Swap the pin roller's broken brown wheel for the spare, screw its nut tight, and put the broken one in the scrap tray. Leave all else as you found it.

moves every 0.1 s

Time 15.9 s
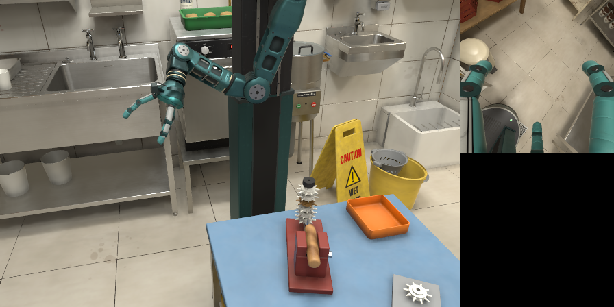C530 R441630518447580471452500588148t500416653i573542653m427542653e521612556

R499501501
R503500496500500499500t500506500i495497500m505497500
R510497488499500498500t500512500i490494500m510494500
R518495478498500498500t500511500i490494500m510494500
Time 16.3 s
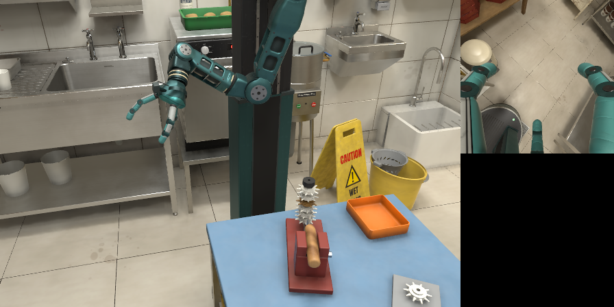C530 R444629514448580470452502588133t500425653i565537653m435537653e522613555

R524493469498499497500t500508500i491495500m509495500
R528491464498499496500t500506500i491495500m509495500
R531490463497499495500t500505500i491495500m509495500
R532491463496499495500t500506500i491495500m509495500
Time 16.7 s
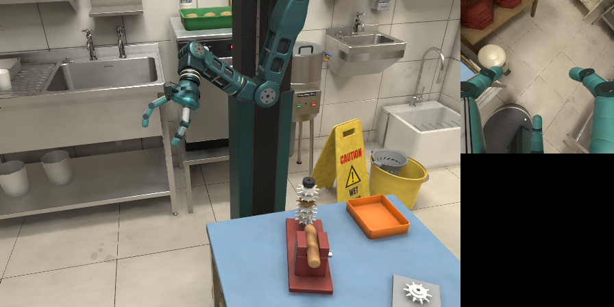C530 R457624498453582467452507587111t500433653i554531653m446531653e527614552

R533492463496499495500t500507500i491495500m509495500
R534493464496499495500t500508500i490494500m510494500
R534493465496499494500t500508500i490494500m510494500
R535495465496498494500t500508500i490494500m510494500
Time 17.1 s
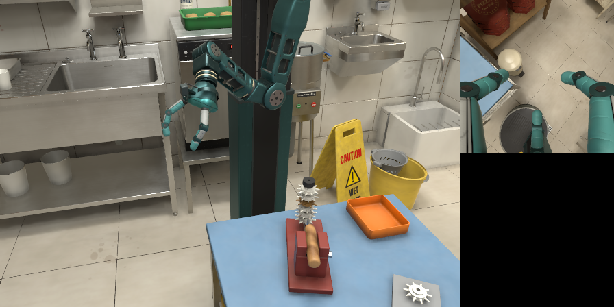C530 R473621481460584463452516586086t500443653i542524653m458524653e531615548

R536496466496498494500t500508500i490494500m510494500
R537497467495498494500t500508500i489494500m511494500
R538497468495498493500t500510500i489494500m511494500
R539498469495499493500t500512500i495497500m505497500
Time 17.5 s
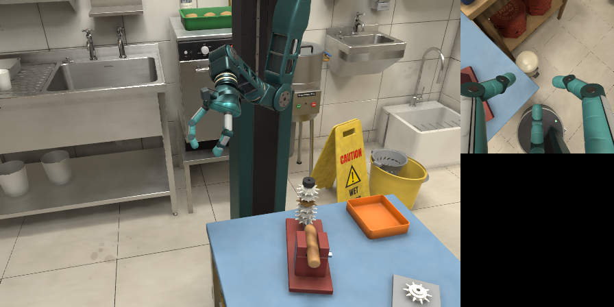C530 R488619467468585457452524584062t500453653i531518653m469518653e535615545

R539499469495499493500t500512500i495497500m505497500
R540500470497498493500t500513500i496498500m504498500
R541501471499498493500t500505498i491495497m509495497
R542501472501499494500t500516493i477487489m523487489
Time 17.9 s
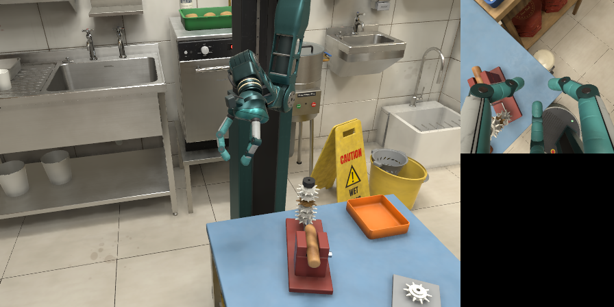C530 R506619453477586454453532582043t500468652i525514652m475514652e539615542

R542500473503500494500t500503499i498499499m502499499
R543500474505500493500t500509498i493496497m507496497
R544501474507500493500t500495503i512507505m488507505
R544501475509500494500
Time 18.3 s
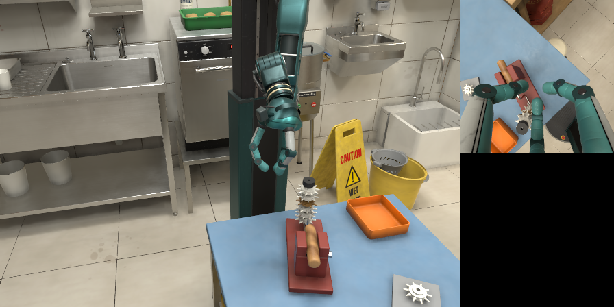C530 R526619441485591461456529585024t500476650i516509649m484509649e541613532

R544501476511500494500
R545502477513500494500
R546502477515500494500t500500501
R545502479515500494500
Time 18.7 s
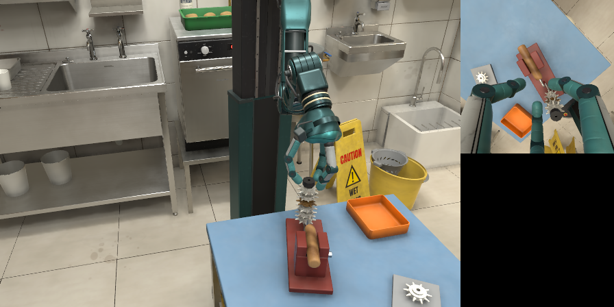C530 R549620429494598483459513590041t500471652i525514652m475514652e545605514

R542501481514501495500
R534501484512501496500
R525501489509500497500
R514500495504500498500
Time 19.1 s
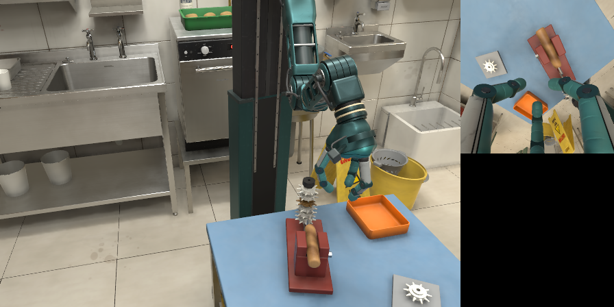C530 R563621423499600500460500592041t500471653i525514652m475514652e551596501

R505500499501500498500
R499500502
hold
hold
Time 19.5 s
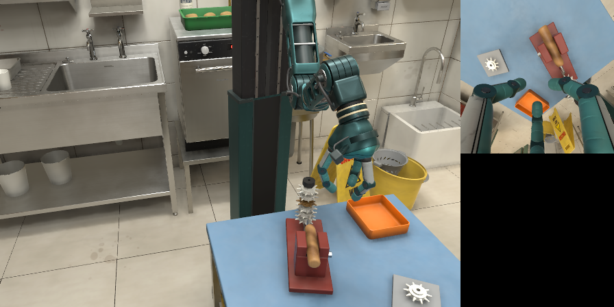C530 R563621422500600500460500592041t500471653i525514652m475514652e552595500

hold
hold
R498501502
hold
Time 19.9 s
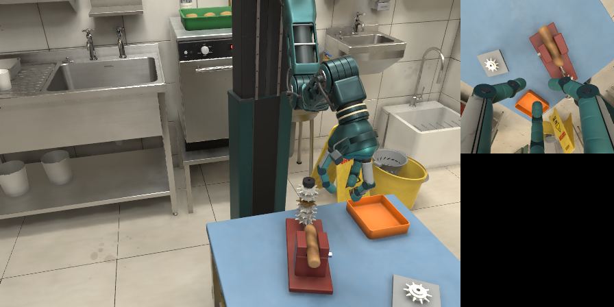C530 R563621422500600500460500592041t500471653i525514652m475514652e551595500

hold
hold
B495500500
B483500500
B468500500
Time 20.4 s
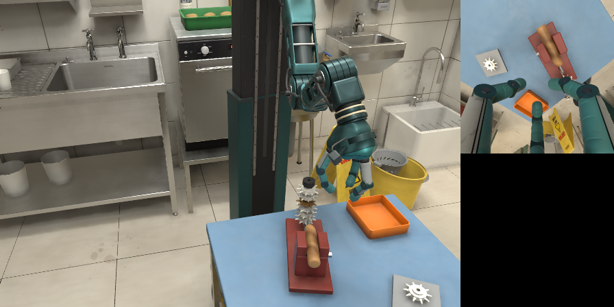C530 R562622424500600500460500592041t500471653i525514652m475514652e550595503

B455500500
B448500500
R497497507499500500500 B447500500
B452500500
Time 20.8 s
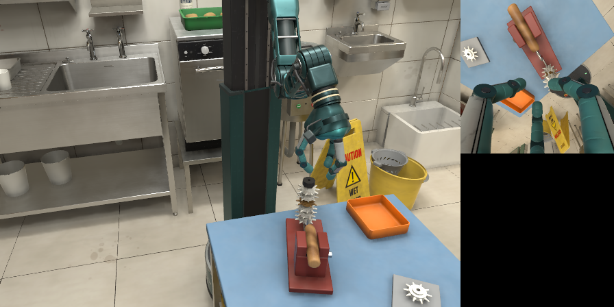C530 R555621443500600500460500592041t500471653i525514652m475514652e542595522

B462500500
B477500500
hold
hold
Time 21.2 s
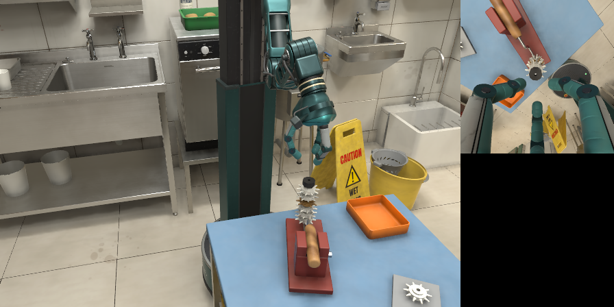C530 R550620458500600499460501592041t500471653i525514652m475514652e538594532

hold
hold
hold
hold
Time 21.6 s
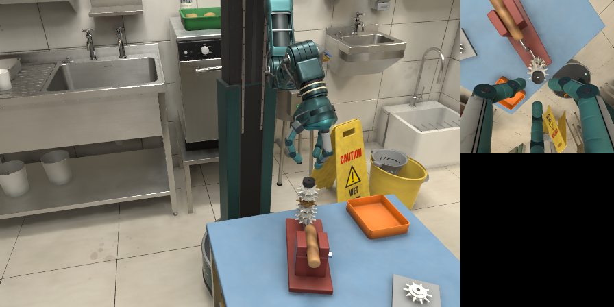C530 R550621454500600500460500592041t500471653i525514652m475514652e537593530

hold
hold
hold
hold
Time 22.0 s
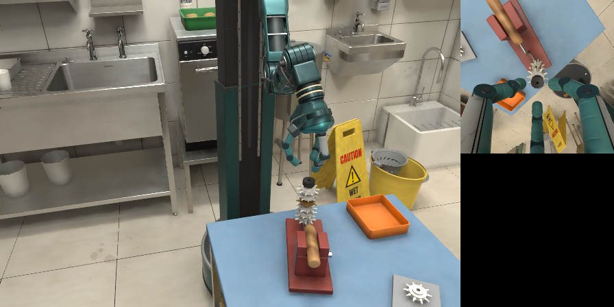C530 R548622453500600500460500592041t500471653i525514652m475514652e538595532

R502497508
hold
hold
hold
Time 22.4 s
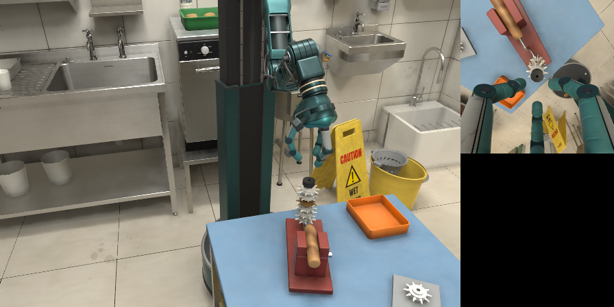C530 R550621456500600499460500592041t500471653i525514652m475514652e538595532

hold
hold
hold
hold
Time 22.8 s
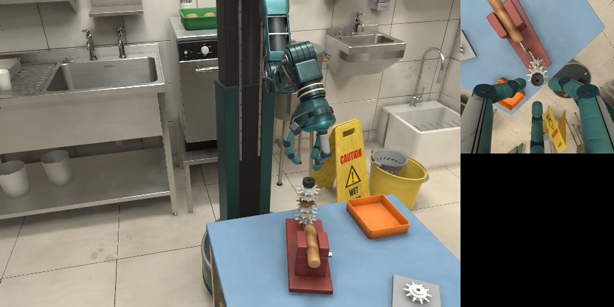C530 R549622454500600500460500592041t500471653i525514652m475514652e538595532

R501498506
R500499505
R499499503
hold
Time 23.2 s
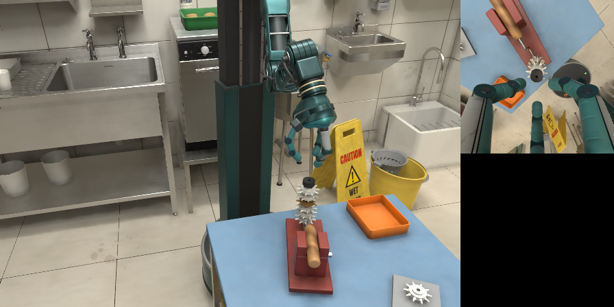C530 R550621456500600500460500592041t500471653i525514652m475514652e538595533

hold
hold
hold
R500510504500503500500
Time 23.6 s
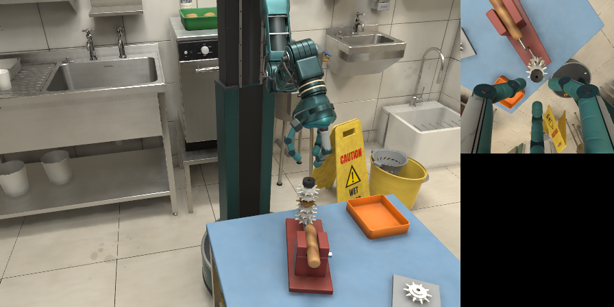C530 R550621456500600500460500592041t500471653i525514652m475514652e538595533

R501521504500506500500
R501528503500508500500
R501529503499508500500
R501526503499505500500
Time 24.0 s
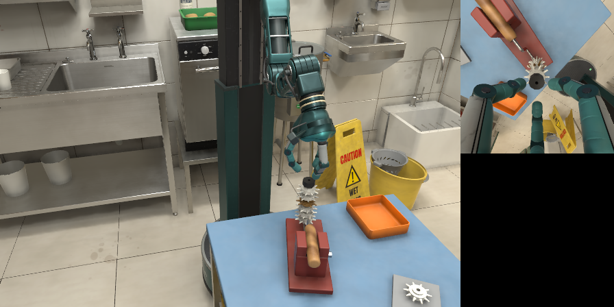C530 R551631457500600500470500595041t500471653i525514652m475514652e539599538

R500521503500502500500
R499518502500501500500
R499516502
R499509502
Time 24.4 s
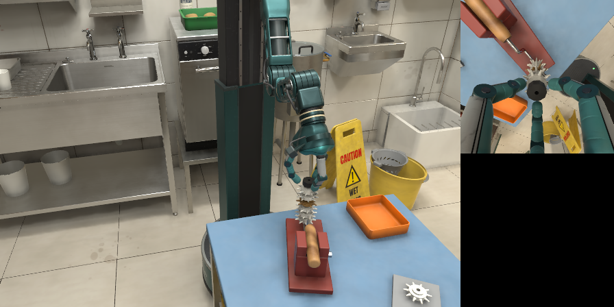C530 R551639457500600500472500596041t500471653i525514652m475514652e540601540

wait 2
R499500502
hold
R499501501
R498501499
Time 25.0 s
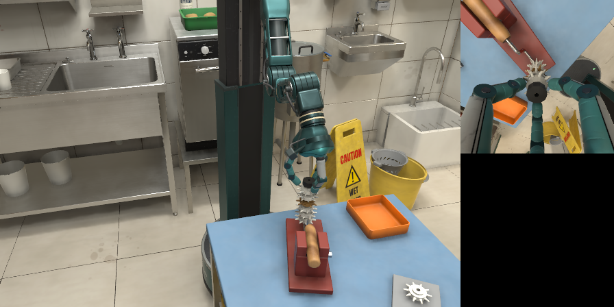C530 R551640457500600500472500596041t500471653i525514652m475514652e539601540

R497501498
hold
hold
hold
Rt500504500i497498501m503498501
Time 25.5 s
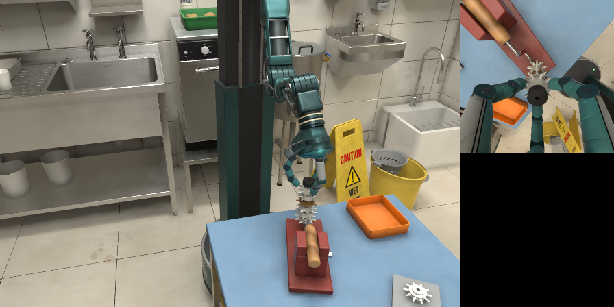C530 R550641456500600500472500596041t500471653i525514652m475514652e539601540

R500499503t500506500
R500499503t500506500i496498500m504498500
R500499503500499499500t500506500i495497500m505497500
Rt500506500i495497500m505497500
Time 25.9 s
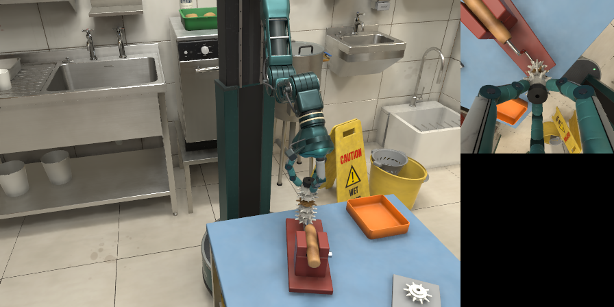C530 R551640456500600500471500596030t500478653i521512653m479512653e539601540

Rt500501500i495497500m505497500
R499500502500499500500t500508497i491495496m509495496
R499500502500498500500t500522488i473485483m526485483
R499500502500496500500t500535478i461477467m539478467
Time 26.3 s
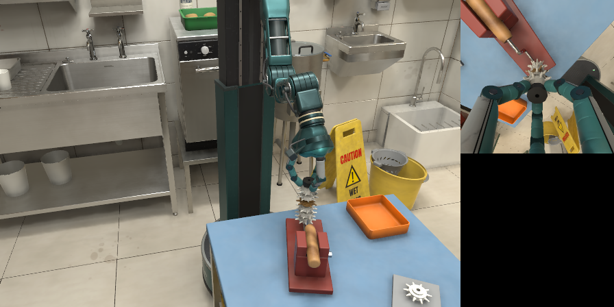C530 R551640457500600500470500595025t500479653i518511653m482510653e539601540

R499500502500491500500t500538474i458475460m542476461
R499499502500474500500i458476461m541476462
R499499502500455500500i459476462m540477463
R499499502500446500500
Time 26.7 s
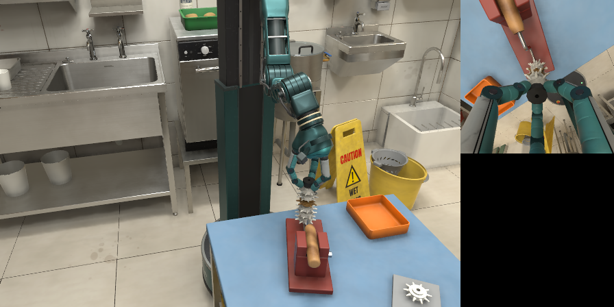C530 R551641457500600500445500583023t500480652i517510652m483510652e537599538

R499499502500444500500
R499499502500444500500
R499499502500445499500
R500498503500448499500
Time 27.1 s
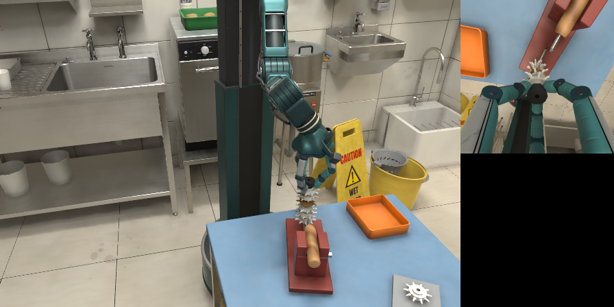C530 R551641457499600500401500515023t500480652i517510652m483510652e533590527

R500498504500452500500
R500498505500466500500
R500498505500485500500
hold
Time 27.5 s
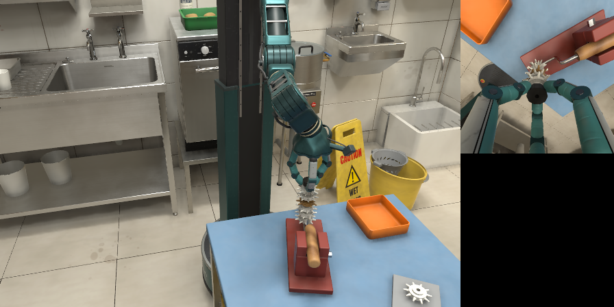C530 R551641456501600500410501457023t500480652i517510652m483510652e534579518

hold
R500498505500501500500t500527484i469481477m531481477
R500497505500502500500t500509496i490494495m510494495
R500497505499505500500t500499500i501500500m500500501
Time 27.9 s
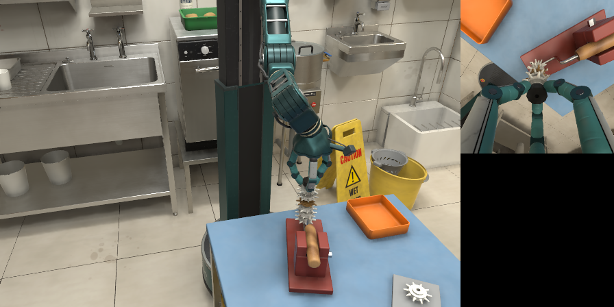C530 R551640456500600501410501457024t500479652i518510652m483510652e534579518

R500498505499510500500t500499500m499500500
R500499504500526500500t500499500i501501500m499500500
R500500503500543500500t500499500m499501499
R499500502499552500500t500496500i504502500m497502499
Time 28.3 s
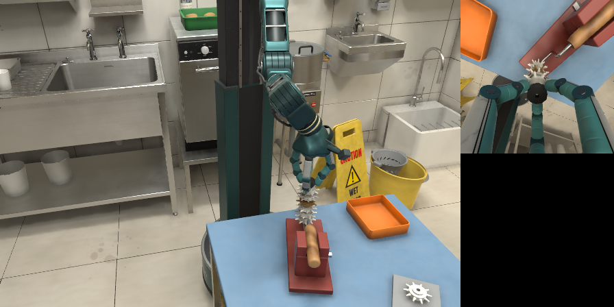C530 R551640456500600500400500494029t500477653i520511652m480512653e534587525

R499500502499555500500t500496499m496502499
R499500503500556499500t500497499m497502500
R500501503500556499500t500499500
R500501502500555500500
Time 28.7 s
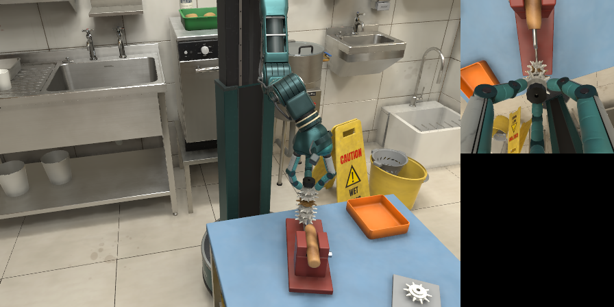C530 R551640456500600500429500570037t500473652i523513653m477513652e536598536

R500500502499552500500
R500500502499534500500
R500500502499513500500
hold
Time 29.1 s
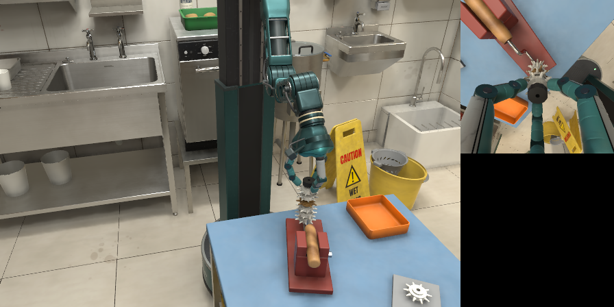C530 R551640456501600499472501596037t500473653i523513653m477513652e539601540

hold
Rt500502500i498499500m501499500
R499501503501499500500t500505500i496497500m504498500
Rt500505500
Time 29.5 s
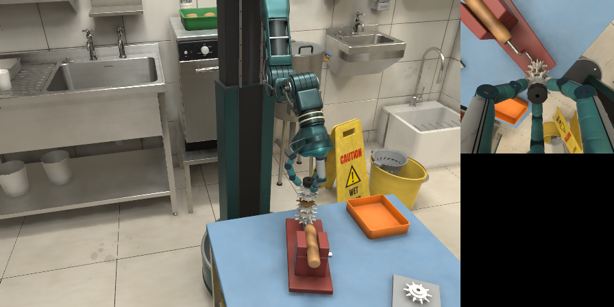C530 R551640457500600500472501596033t500475653i522513653m478513652e539601540

Rt500505500i495497500m504498500
R499500502500499500500t500503500i495497500m504498500
Rt500500499i500500499m504498500
R499500502500497500500t500505498i495497497m504498498
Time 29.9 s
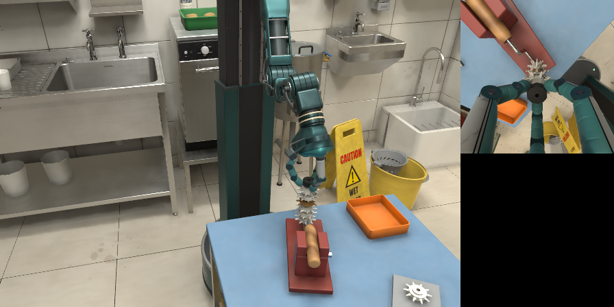C530 R551640457500600500471500596028t500477653i519511653m481511653e539601540

R499500501500492500500t500511495i487493493m511494494
R499500501500474500500t500513495i485491493m512493493
R499500502500455500500
R498500502500446500500t500512495m512493494
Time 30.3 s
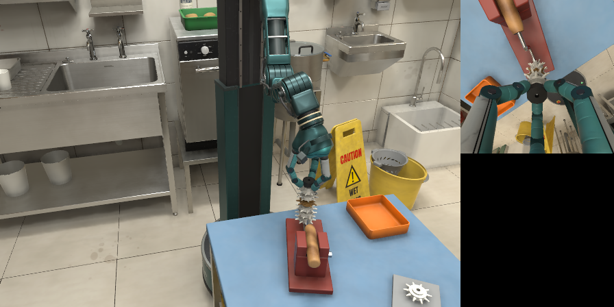C530 R551640457499600500446500584025t500479652i518510652m482510652e537599538

R498499502500444500500t500514494i484490492m514492493
R499499502500444499500t500515493i482489490m516491491
R499499503500445499500t500516493i481489490m517490491
R499499503500448499500i482489490
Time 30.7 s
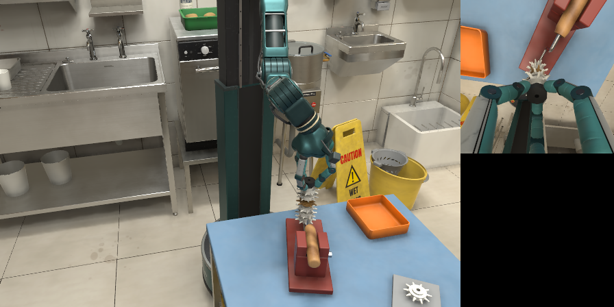C530 R551640457500600499400500505024t500479652i518510652m483510651e534590527

R500498504501451500500i482489490m516490491
R500498506501465500500
R500498506500485499500
R500498506500497500500t500513494i485490492m514492493
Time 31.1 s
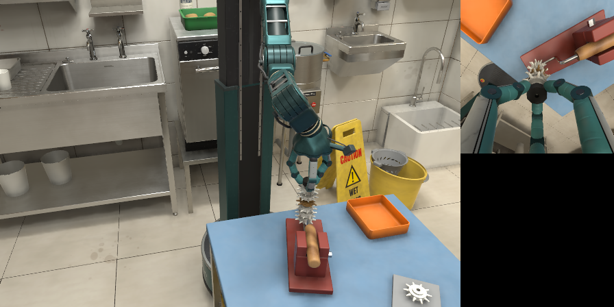C530 R551640456500600500410500457024t500479652i518510652m483510651e534579519

Rt500512495i487491493m512493494
Rt500511496i488492494m510493495
R500498506t500505498i494496498m505497498
R500498506500502500500t500500499i499500500m501500500
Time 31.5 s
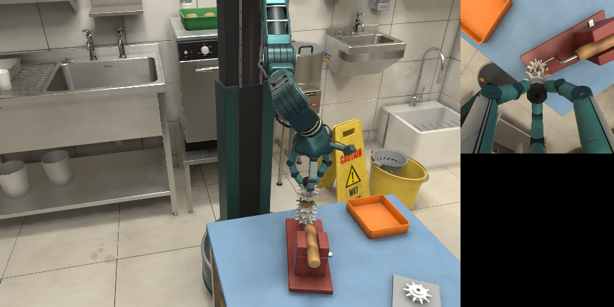C530 R551640456500600500410500456025t500479652i518511652m482510652e534579518

R500498506500504500500t500499500i501500500m499500500
R500499505500506500500t500499500
R500499504499519500500t500498500i501501499m499501499
R499500503499539500500t500497499i502501499m498501499
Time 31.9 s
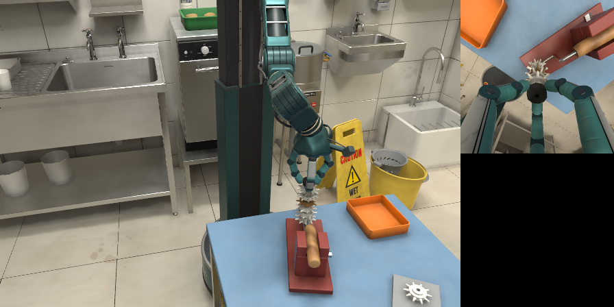C530 R551640456500600500405500470029t500476653i520511652m480511652e534583521

R499500503500552499500t500497500m498501500
R499500502500556499500i502501500m498501500
R499500502499555500500i502501500
R500500503499555500500m499501500
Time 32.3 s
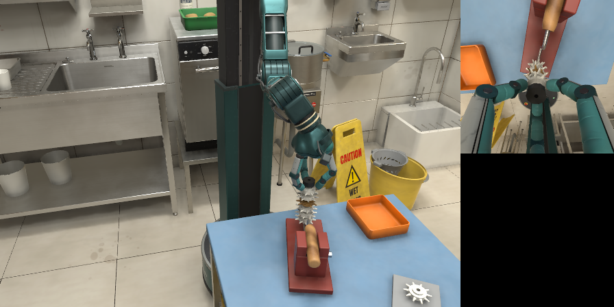C530 R550640456500600500412500548035t500474652i522513652m478513652e534596533

R501500503500555500500m499501501
R500500502500555500500
R500500501499541500500
R500500501499518500500
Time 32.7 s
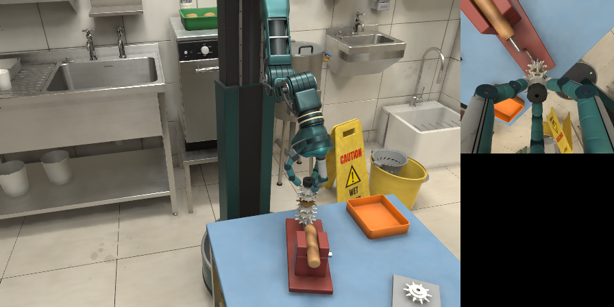C530 R551640456500600500469500595036t500474652i523513652m477513653e539601540

hold
R499501502500500500500
hold
hold
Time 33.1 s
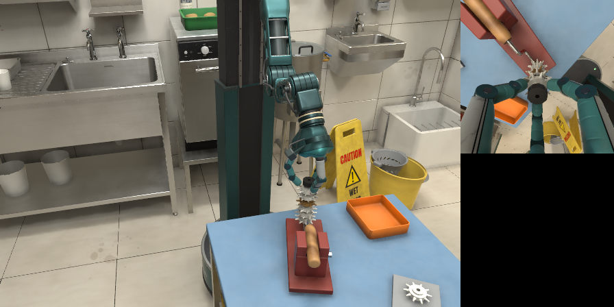C530 R551640456500600500472501596036t500474652i523513652m477513653e539601540

hold
Rt500503500i498499501m503498500
Rt500505500i497498501m505497500
R498500502t500505500i496498500
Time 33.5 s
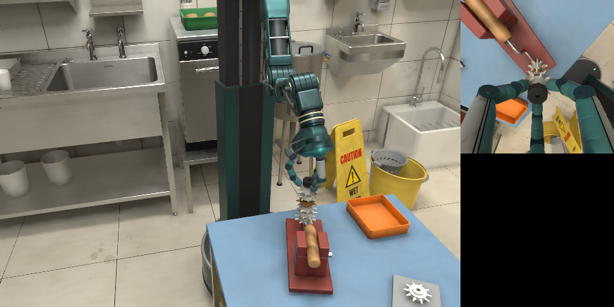C530 R551640456500600500472500596032t500476652i522513653m479512653e539601540

R498499502500499500500t500505500i495497500m505497500
Rt500500499i495497500m501500500
R499500502500499500500t500502499i499499499m503499499
R499500502500497500500t500508497i492496496m510494495
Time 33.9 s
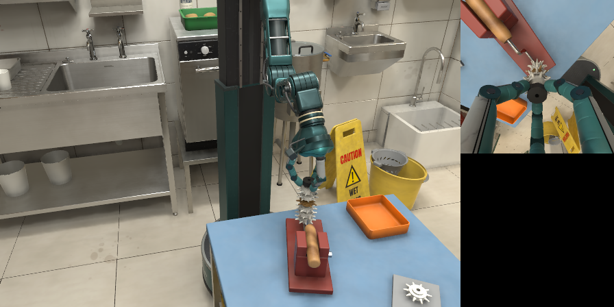C530 R551640457500600500471500596028t500477653i519511653m480511653e539601540

R499500502500492500500t500513495i487492493m516491492
R499500502500474500500i486492493
R498500502500455500500
R498500502500446500500t500512495i486492492m515491492
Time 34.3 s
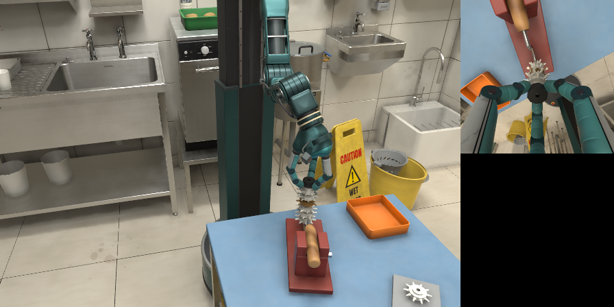C530 R551640457499600500429500571025t500479652i518511652m482510653e537599538

R498500502500444500500t500513494i484491491m517490491
R498499502500444500500t500515493i482490490m519489489
R499499503501445499500i482489490
R499499503501448499500
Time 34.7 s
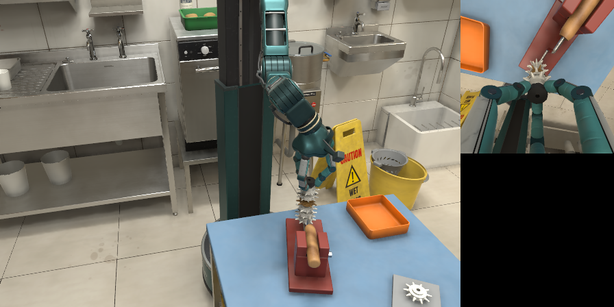C530 R551640457500600500400500496024t500479652i518510652m482510652e534590527

R499498504501451499500
R500498506501465500500
R500498506500484500500
Rt500513494i484490491m516490491
